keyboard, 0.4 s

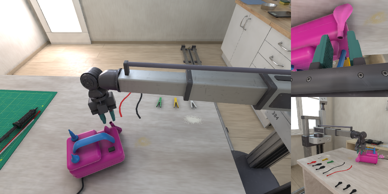R -168 495 381, 16 96 -22, 96 -9 28, 28. Base. Camera 617, -2 70 71, 100 2 0

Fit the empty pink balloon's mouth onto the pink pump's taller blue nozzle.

> f3
